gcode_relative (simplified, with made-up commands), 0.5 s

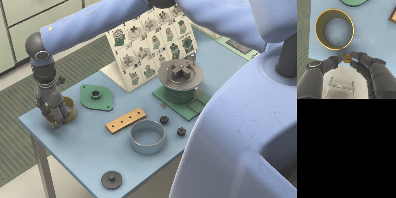R 830 186 70, 1 0 -100, -95 -32 -1, 20, tips 0 -22 176, 15 20 177, -15 21 178. Base. Camera -312 582 1360, 57 -41 -71, -58 -82 1

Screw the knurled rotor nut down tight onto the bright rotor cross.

G91 G1 X-20.8 Y-95.2 Z88.7 A-0.3 B-0.1 C25.0 S4.4
M100 (thumb) 0.0 1.0 0.0
M100 (index) 0.0 -1.0 0.0
M100 (middle) 0.0 -1.0 0.0
